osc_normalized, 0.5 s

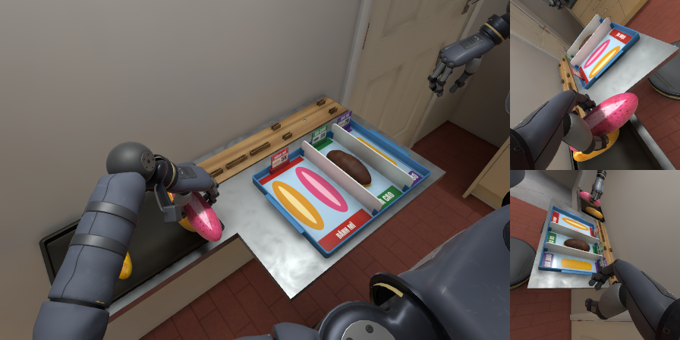R 433 -402 187, 0 0 -100, 38 93 0, 24, tips 15 27 124, 24 66 126, 7 66 125, -10 40 65, -21 39 59. L 471 298 109, 12 13 -98, -13 98 12, 48, tips 17 -15 125, 21 -78 125, 4 -77 125, -10 -40 66, -21 -39 60. Base. Camera 57 349 672, 59 -29 -75, -48 -88 -4

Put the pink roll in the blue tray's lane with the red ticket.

[0.000, 0.000, 0.000, 0.000, 0.000, 0.000, 0.50, 0.000, 0.000, 0.000, 0.000, 0.000, 0.000, 0.000, 0.000, 0.000, 0.000, 0.000, 0.000, 0.000, 0.000, 0.000, -0.141, -0.695, 0.000, 0.000, 0.000, 0.000, 0.05, 0.000, 0.000, 0.000, 0.000, 0.000, 0.000, 0.000, 0.000, 0.000, 0.000, 0.000, 0.000, 0.000, 0.000, 0.000, 0.000, 0.000, 0.000]
